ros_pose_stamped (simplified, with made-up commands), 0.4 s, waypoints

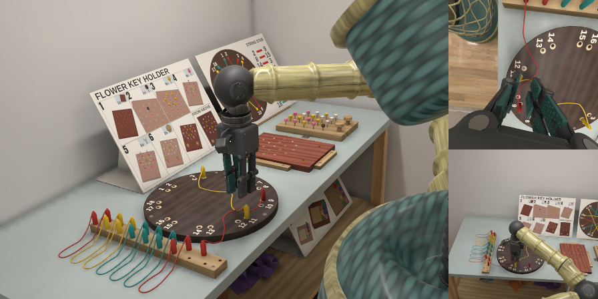R 573 -383 102, -1 -1 -100, 98 -18 -1, 23. Camera -7 452 618, 55 -74 -39, -82 -57 -6
pose: {position: {x: 0.5729, y: -0.3829, z: 0.1020}, orientation: {x: 0.767, y: 0.641, z: -0.005, w: 0.000}}
gripper: {position: 0.0229}

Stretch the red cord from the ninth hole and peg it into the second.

pose: {position: {x: 0.5643, y: -0.2207, z: 0.0891}, orientation: {x: 0.767, y: 0.641, z: -0.004, w: -0.001}}
